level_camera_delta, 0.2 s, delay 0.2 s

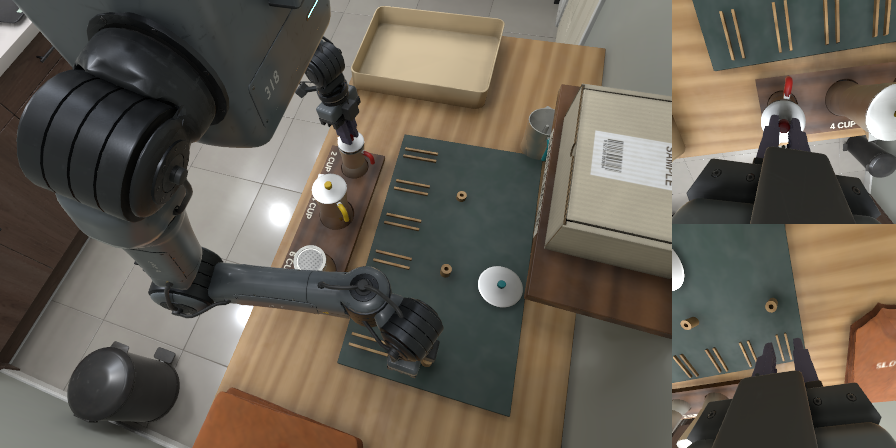R 30 803 126, 0 100 0, -33 0 -94, 27. L -72 816 647, 16 98 -12, -60 0 -80, 16. Base. Camera 970, -12 89 44, 99 13 0

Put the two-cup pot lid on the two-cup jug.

R500500500 L500509500500500500494 B500500500
